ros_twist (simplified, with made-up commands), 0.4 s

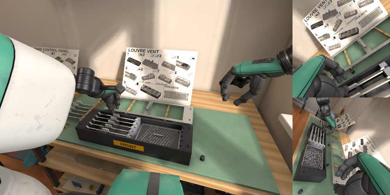R 426 -404 263, 11 15 -98, 53 82 19, 15, tips 15 32 124, 23 61 125, 6 62 125, -10 41 66, -21 39 60. L 530 -3 121, 11 0 -99, -99 10 -10, 11, tips 15 -33 124, 24 -60 126, 6 -60 125, -10 -40 65, -21 -40 58. Base. Camera 24 -216 499, 84 12 -52, 14 -99 -1

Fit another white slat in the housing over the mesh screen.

right_twist: {linear: {x: 0.000, y: 0.000, z: 0.000}, angular: {x: 0.00, y: 0.00, z: 0.00}}
right_gripper: {position: 0.015}
right_thumb: {thumb_x: 0.000, thumb_y: 0.000, thumb_z: 0.000}
right_index: {index_x: 0.000, index_y: 0.000, index_z: 0.000}
right_middle: {middle_x: 0.000, middle_y: 0.000, middle_z: 0.000}
right_ring: {ring_x: 0.000, ring_y: 0.000, ring_z: 0.000}
right_little: {little_x: 0.000, little_y: 0.000, little_z: 0.000}
left_twist: {linear: {x: 0.098, y: 0.181, z: 0.019}, angular: {x: 0.00, y: 0.00, z: -0.02}}
left_gripper: {position: 0.011}
left_thumb: {thumb_x: 0.000, thumb_y: -0.004, thumb_z: -0.002}
left_index: {index_x: 0.000, index_y: 0.000, index_z: 0.000}
left_middle: {middle_x: 0.000, middle_y: 0.000, middle_z: 0.000}
left_ring: {ring_x: 0.000, ring_y: 0.000, ring_z: 0.000}
left_little: {little_x: -0.002, little_y: 0.000, little_z: 0.003}
cmd_vel: {linear: {x: 0.000, y: 0.000}, angular: {z: 0.000}}
